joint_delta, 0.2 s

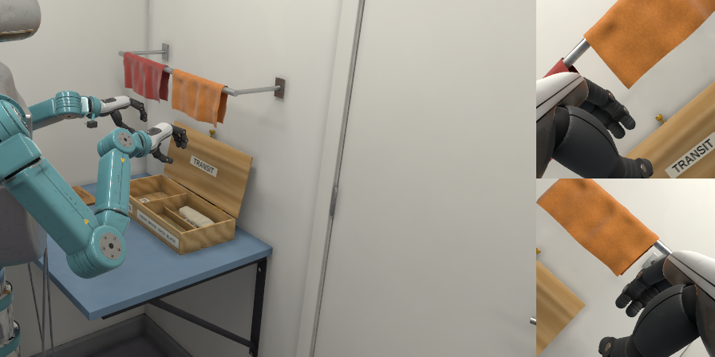R joints 32 21 -46 129 -5 -62 39, 483 -16 1171, 63 30 -71, 65 30 70, 36, tips 15 22 124, 21 72 125, 4 73 125. L joints 13 50 -20 141 -10 -72 59, 477 290 1162, 66 11 -74, -73 -13 -67, 36, tips 15 -22 125, 21 -73 125, 4 -73 125. Torso joints 425. Base. Camera -52 -1382 1675, 49 80 -36, 87 -49 9

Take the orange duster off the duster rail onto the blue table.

R572442504484531404480501t500499500i500501500m500500500 L593491502519589416452501t500501500i500500500m500500500 B500500500
